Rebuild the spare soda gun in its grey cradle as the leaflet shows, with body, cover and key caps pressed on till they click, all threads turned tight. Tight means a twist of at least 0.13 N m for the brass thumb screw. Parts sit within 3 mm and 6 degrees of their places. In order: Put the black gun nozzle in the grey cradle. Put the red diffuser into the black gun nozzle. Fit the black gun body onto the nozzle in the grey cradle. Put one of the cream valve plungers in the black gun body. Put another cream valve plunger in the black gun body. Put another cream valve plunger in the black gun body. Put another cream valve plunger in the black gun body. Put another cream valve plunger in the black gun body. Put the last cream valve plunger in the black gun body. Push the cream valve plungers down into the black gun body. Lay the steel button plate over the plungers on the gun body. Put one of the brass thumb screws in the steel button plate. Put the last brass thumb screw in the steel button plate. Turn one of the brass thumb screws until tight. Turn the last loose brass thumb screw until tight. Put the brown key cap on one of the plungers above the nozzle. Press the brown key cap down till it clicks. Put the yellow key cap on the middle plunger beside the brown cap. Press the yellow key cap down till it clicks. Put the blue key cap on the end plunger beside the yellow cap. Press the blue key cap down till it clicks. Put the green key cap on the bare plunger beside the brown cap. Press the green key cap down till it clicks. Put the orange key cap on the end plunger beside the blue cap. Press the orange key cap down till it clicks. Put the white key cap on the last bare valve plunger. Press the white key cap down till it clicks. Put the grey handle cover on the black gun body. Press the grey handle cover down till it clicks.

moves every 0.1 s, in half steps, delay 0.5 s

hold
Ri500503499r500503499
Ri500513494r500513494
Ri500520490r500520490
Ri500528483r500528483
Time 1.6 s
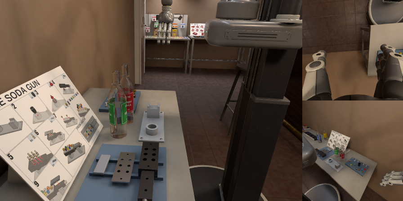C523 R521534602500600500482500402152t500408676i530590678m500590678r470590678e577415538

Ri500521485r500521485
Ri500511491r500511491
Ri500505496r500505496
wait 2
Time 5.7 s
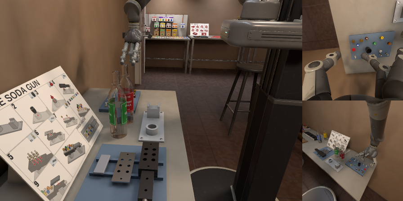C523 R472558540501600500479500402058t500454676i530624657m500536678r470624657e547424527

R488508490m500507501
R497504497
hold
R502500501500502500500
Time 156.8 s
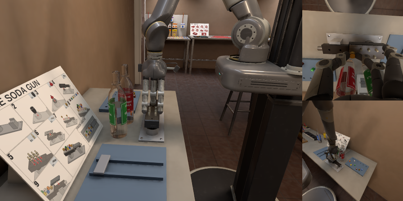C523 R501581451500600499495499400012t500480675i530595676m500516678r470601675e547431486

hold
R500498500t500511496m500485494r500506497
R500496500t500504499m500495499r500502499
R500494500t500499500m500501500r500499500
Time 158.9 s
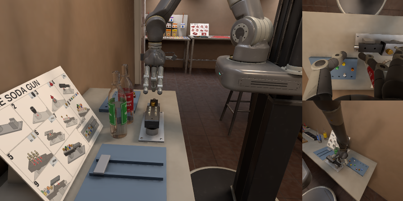C523 R501577488501600498493498400034t500470676i530623659m500528678r470624657e562431502

R468520549499536502500
R466520549500536500500e479530523
R464520548502536501500e478530521
R463518544502536501500e475528516
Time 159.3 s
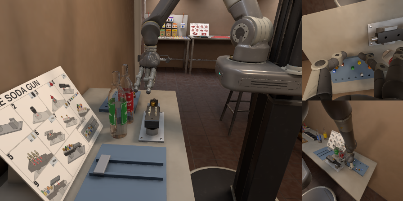C523 R496582503500600498468499405034t500470676i530623659m500528678r470625657e558437509

R459518544502534501500e472530513
R455520543499530502500e470534512
R454520539499520502500e472534513
R458518532502510501500e474532511
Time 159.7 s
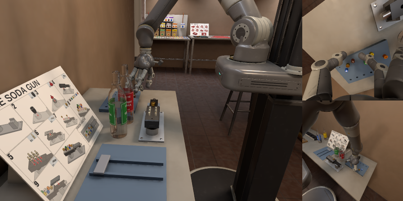C523 R489587514500600498443498418034t500470676i530623659m500528678r470625657e554443513

R472514519502504501500
R487510509
R497504503
hold
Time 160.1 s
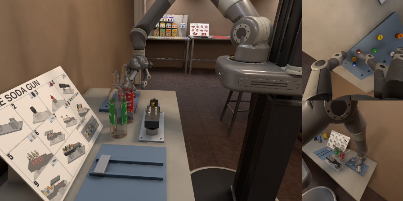C523 R481590523499600499425499434034t500470676i530623659m500528678r470625657e547450517

hold
R500500500
hold
hold
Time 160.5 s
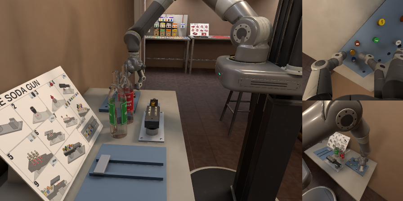C523 R473594529499600499420499440034t500470676i530623659m500528678r470625657e543456519

hold
R500510500t500505500m500495500
R500520500
R500522500m500495500
R498516499t500505500m500495500
R501512498t500505500m500495500
R501508498m500495500
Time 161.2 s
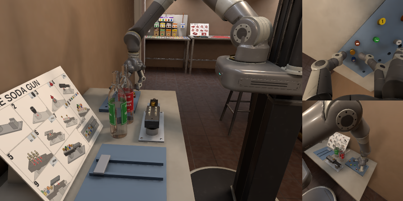C523 R473595529499600499420499440034t500470676i530623659m500528678r470625657e543456519

R500504500t500505500m500495500
R500502500t500505500m500495500
Rt500502499m500496498
Rt500507497i500499501m500487495r500497503
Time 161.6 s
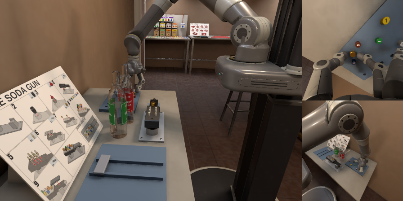C523 R473599529499600499420499440023t500475676i530623659m500522678r470625657e541458520

Rt500512495i500495504m500480491r500493506
Rt500513495i500491507m500479491r500492507
Rt500514495i500491507m500479491r500492506
R500494500i500492506r500492506
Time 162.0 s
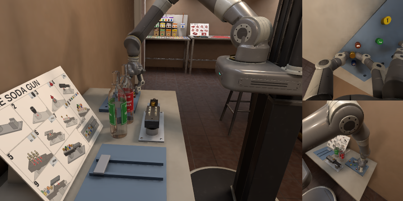C523 R473600529499600499420499440015t500480676i530623659m500518679r470625657e541459520

R500488500i500492505m500479491r500492506
R500484500i500493505r500492505
R500482500i500493504r500493504
R500476500
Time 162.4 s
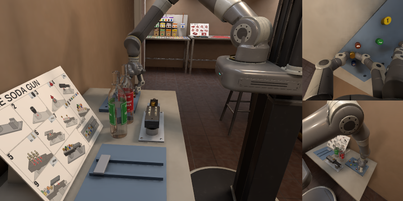C523 R473600529499600499420499440013t500480675i530618663m500516678r470619662e541459520

R502474499i500498501r500494503
R514474494500498500500i500497502r500493504
R531478484500496500500
R553474465500486500500i500497501r500495502
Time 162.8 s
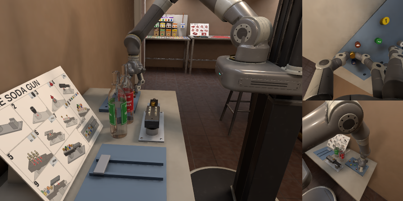C523 R473598529499600499420498440012t500481675i530608670m500517678r470610669e541458520

R569472445498474499500
R572468427500458500500
R567466417500444500500i500497501r500498501
R559464408500436500500i500495502e544456471
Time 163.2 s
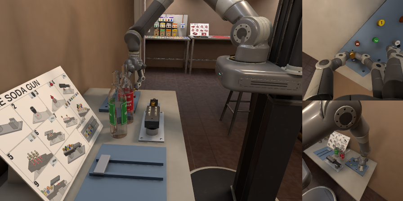C523 R474593528499600499421498439012t500481675i530604673m500517678r470602673e544454518

R549464406499432498500
R538466401499432498500
R527466395498432499500
R521468394498432499500
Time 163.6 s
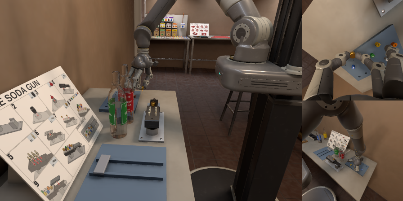C523 R486588519498600499430498428012t500481675i530600674m500517678r470597675e553442513

R516470392498432499500
R508472390498432499500
R500476388498432499500
R496482389498432499500
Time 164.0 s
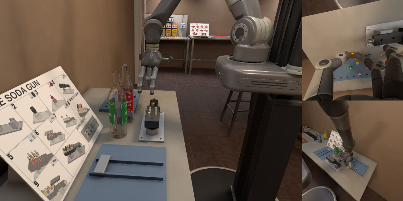C523 R499579496499600499480499402012t500481675i530596676m500517678r470595676e562433505

R492486388498434499500e460514493
R488494387498438499500e444522493
R486506386498442499500e430528483
R487518397498458499500e426530475
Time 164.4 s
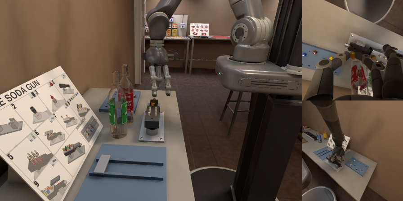C523 R503572472499600498532499405012t500481675i530596676m500517678r470595676e563428497

R489528412498476499500e429530470
R493532436498488501500e442526471
R497532458e456522477
R500524477499500502500e475516487
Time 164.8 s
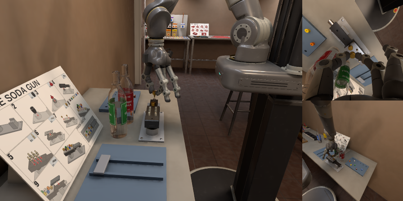C523 R502569447501600498575498433012t500481675i530596676m500517678r470595676e554430494

R500514492e487510494
R501506498e496502499
hold
hold
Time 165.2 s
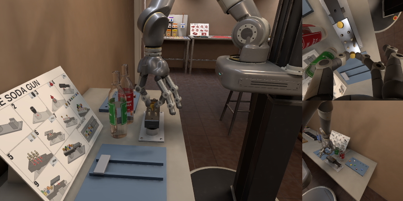C523 R500575427502600498588498452012t500481675i530596676m500517678r470595676e539437487

hold
hold
hold
hold
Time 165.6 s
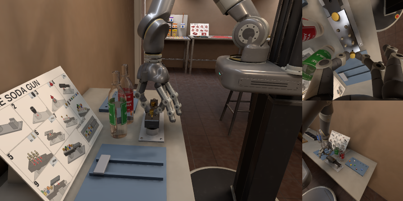C523 R499578424501600498588498453012t500481675i530596676m500517678r470595676e535439485

R500502500
R500506500
R500506500
R502506501
R502506501
R500508500
R498508501
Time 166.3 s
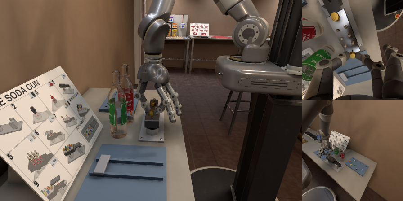C523 R499579424501600498588498452012t500481675i530596676m500517678r470595676e534439485

R499506502
R500506500
R500506500
hold
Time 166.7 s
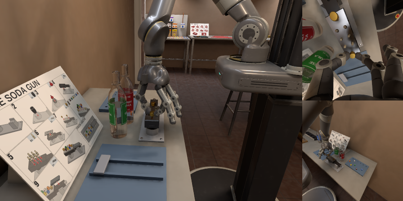C523 R500580424501600498588498453012t500481675i530596676m500517678r470595676e533440484

hold
hold
R500498500t500507498m500489496
R500496500t500499500m500499500
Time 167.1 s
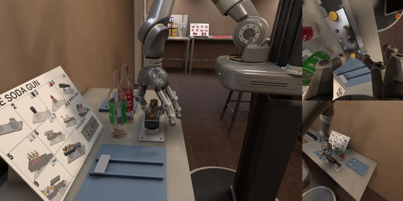C523 R500582424501600498588498452012t500481675i530596676m500517678r470595676e532441484

R500494500t500499500m500501500
R500492500t500497500m500502500
R500486500t500497499m500503499
R500480500m500503499
R500480500t500498500i500510495m500503500r500510495
R500482500i500517491r500517491
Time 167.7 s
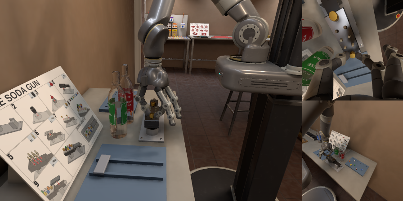C523 R500582424501600498588498452015t500479676i530596676m500518678r470595676e532441484

R500488500t500499501i500517490r500520488
Ri500516489m500501500r500516489
Rt500499500i500513490r500512490
Ri500510492r500509493
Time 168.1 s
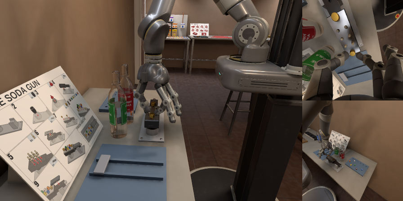C523 R500578424501600498588498452021t500477675i530596676m500521678r470595676e535439485

Rr500506495
hold
hold
R500500500501482502500t500505500i500501499m500495500r500502498
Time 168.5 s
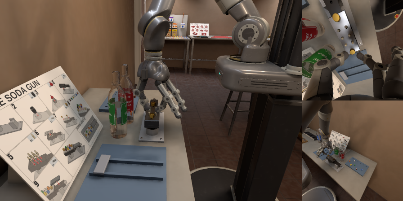C523 R500576424501600498588498452023t500475676i530614665m500522678r470615665e536438485

R500502500503462503500
R500502500504456501500
R500502500502458501500t500505500m500495500
R499504502500458500500t500505500
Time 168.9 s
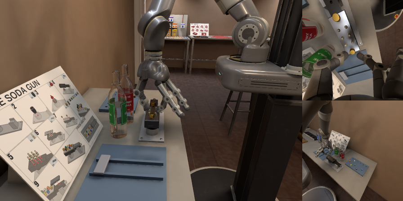C523 R500576424501600498588498452024t500475676i530623658m500523678r470623659e536438485

R501504502500458500500t500503499i500499501m500495498r500502498
R500506500500458500500t500502500i500501500m500498500r500503497
R501508498500460500500t500504499i500499501m500494498r500502498
R500512500500476500500t500501501i500500499m500500501r500504496
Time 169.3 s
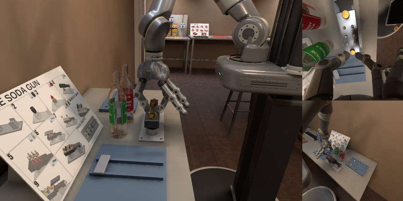C523 R499577424500600500598500478015t500479676i530624657m500518678r470622660e535439485

R500514500500502500500t500504499i500498501m500494498r500503498
R502510501500546500500t500499501i500504496m500503502r500505496e510474451
R500508500500588500500i500505496e526450414
R498508499500606500500i500505496m500505503r500502498e523462425
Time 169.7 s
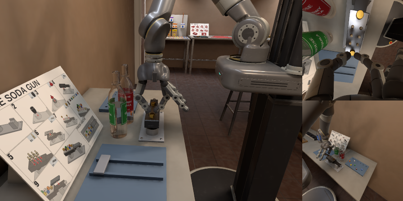C523 R500578424500600500599500511007t500483675i530625657m500514677r470621660e534441487

R498508501500610500500t500499500i500504496m500506503e513480452
R497506503500610500500i500501499r500502498
R498508501500610500500i500502498m500506504
R500508500500612500500t500499501m500506504
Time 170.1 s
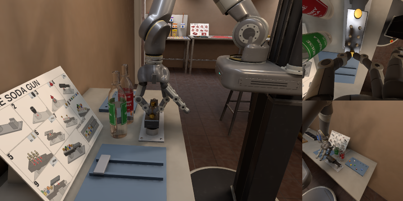C523 R500579424500600500600500494003t500485676i530620661m500511676r470624658e534439483

R499508502500614500500m500507504
R499508502500614500500m500507504
R499508504501614498500m500508504
R499508502501616498500
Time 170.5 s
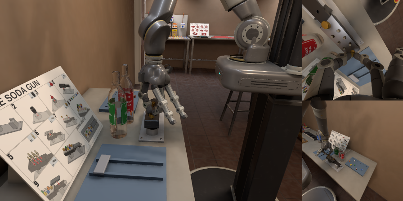C523 R500579424500600500563500422005t500484676i530622659m500512676r470623659e539432471

R499508502502614501500t500501499m500508504
R501500502502580501500
R501490502500534500500m500508505
R499490502
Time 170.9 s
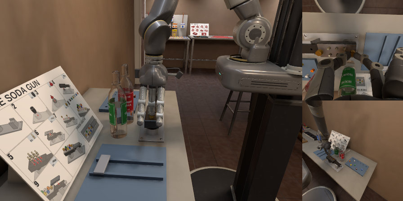C523 R500579424500600499481499402006t500483676i530623659m500512677r470623659e542430463

Rm500497499
Rm500494497
hold
R499500502500498500500m500497498
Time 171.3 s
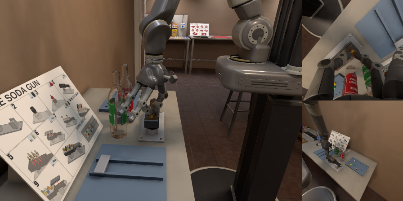C523 R500579424500600500424500435010t500484676i530623659m500517680r470623659e544428456

R500498500500466500500
R498498499500420500500
R499500502500394500500
R499500502500388500500
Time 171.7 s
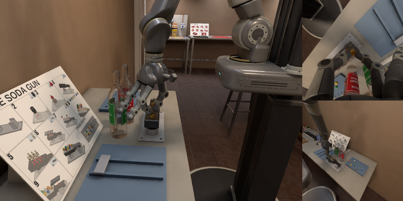C523 R500578424500600500423499436008t500484676i530623659m500516680r470623659e546427456

R500500500502388501500
R500500500502392501500
R500500500500394500500
R500500500500394500500
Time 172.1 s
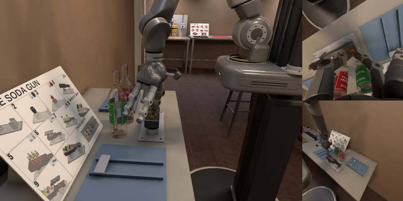C523 R500577424500600500455499411006t500484676i530623659m500514678r470623659e545427459

R500500500500394500500e485516539
R500500500500394500500
R500502500500394500500
R500506500500392500500
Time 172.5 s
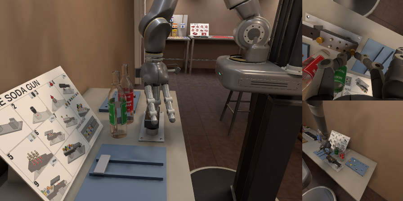C523 R500577424500600500538500408006t500484676i530623659m500514678r470623659e542429466

R500510500500410500500
R500514500500454500500
R500514500500506500500e495500482
R501508498500560500500e507484458
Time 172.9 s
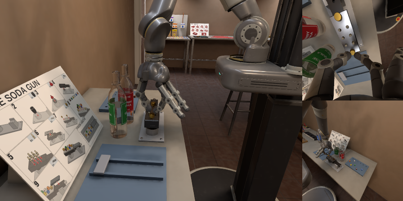C523 R500577424500600500590500456006t500484676i530623659m500514678r470623659e539433474

R500506500500596500500
R500504500500608500500t500499501
R499504502500610500500
R500506500500610500500
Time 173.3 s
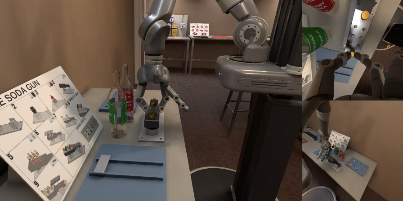C523 R500580424500600500599500516006t500484675i530623659m500514678r470623659e536437479

R500506500501610498500
R499504502501612498500
R499504502500616500500
R502506501500616500500m500500501
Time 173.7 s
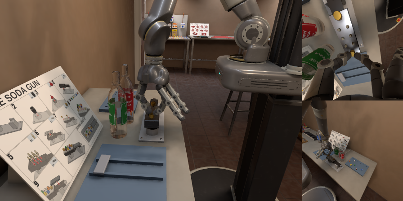C523 R500580424500600500591500458006t500484675i530623659m500514678r470623659e538433471

R502506501500614500500t500498501
R499506502500614500500
R501504502500608500500
R502494501500566500500
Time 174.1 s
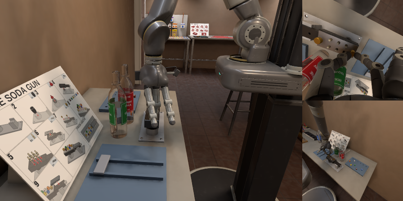C523 R499580424500600500518500402006t500484676i530623659m500514678r470623659e541430464

R502486501500524500500
R501488502
Rt500501500
hold
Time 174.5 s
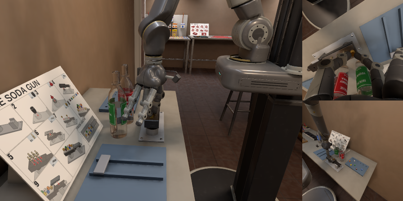C523 R499580424500600500437500422006t500484676i530623659m500514678r470623659e543428456

R498500499
hold
hold
R500500500500452500500
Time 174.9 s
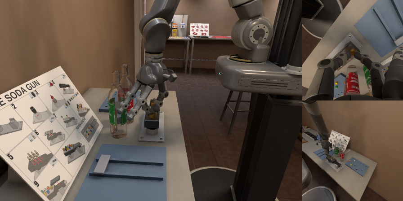C523 R500578424500600500423500436008t500483676i530623659m500514679r470623659e546427454

R500498500500402500500
R499498502500388500500
R500500500500388500500
R500500500500388500500
R500500500500388500500
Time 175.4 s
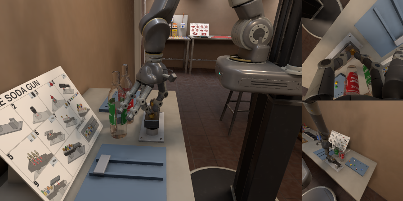C523 R500578424500600500426500432007t500484676i530623659m500514679r470623659e546427454

R500500500500392500500
R500500500500394500500
R500500500500392500500
R500502500500392500500
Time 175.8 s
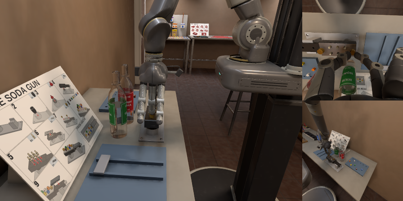C523 R500577424500600500504500400007t500484676i530623659m500514679r470623659e544428460

R500504500500394500500
R500506500500396500500
R500510500500428500500
R500516500500472500500
